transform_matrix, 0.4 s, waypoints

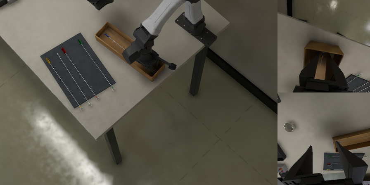R 264 -47 951, -1 1 -100, 0 100 1, 75. L 342 301 823, 0 1 -100, 100 5 0, 23. Camera 953 869 2632, -25 -28 -93, -68 73 -4
right matrix: -1.000 0.004 -0.011 0.264 0.004 1.000 0.011 -0.047 0.011 0.010 -1.000 0.951; gripper: 0.075
left matrix: -0.054 0.999 -0.002 0.342 0.999 0.054 0.007 0.301 0.007 -0.002 -1.000 0.823; gripper: 0.023

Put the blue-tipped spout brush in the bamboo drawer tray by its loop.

left matrix: -0.053 0.998 -0.036 0.338 0.998 0.054 0.012 0.302 0.014 -0.035 -0.999 0.838
